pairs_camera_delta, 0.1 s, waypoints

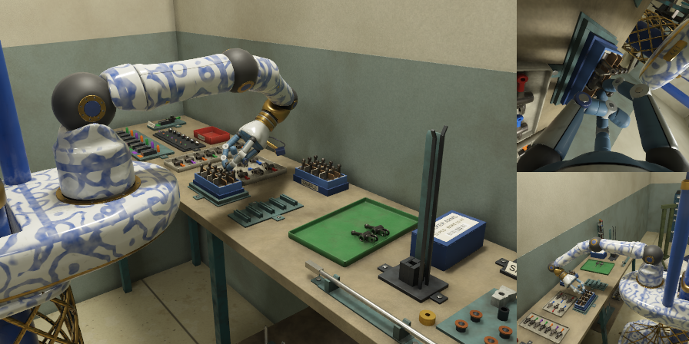R -79 -15 1317, -61 77 -20, -53 -58 -61, 15, tips 0 27 99, 8 3 144, -9 4 144. Base. Camera 539, -4 -93 -37

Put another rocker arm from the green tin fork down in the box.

position x=+1 y=+4 z=+4 rotation rx=-0.9 ry=+0.2 rz=-0.7 grip=-15 index index_x=-4 index_y=-1 index_z=-2 middle middle_x=+5 middle_y=+0 middle_z=-2 | base forward=+0 left=+1 turn_left=+0.0
